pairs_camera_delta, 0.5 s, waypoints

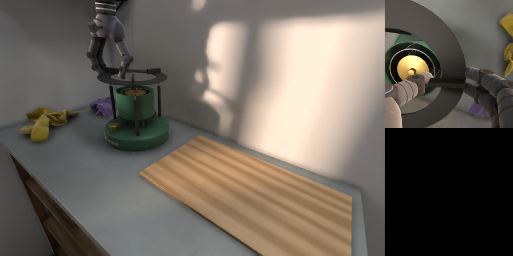R -286 -201 691, -10 88 47, -96 -21 20, 52, tips 0 -39 176, 15 35 177, -15 35 177. Camera 1239, 6 -89 -45

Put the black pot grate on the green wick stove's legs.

position x=-2 y=+8 z=+17 rotation rx=+0.2 ry=+0.3 rz=-0.5 grip=-15 thumb thumb_x=+0 thumb_y=+23 thumb_z=-6 index index_x=+0 index_y=-17 index_z=-4 middle middle_x=+0 middle_y=-17 middle_z=-4
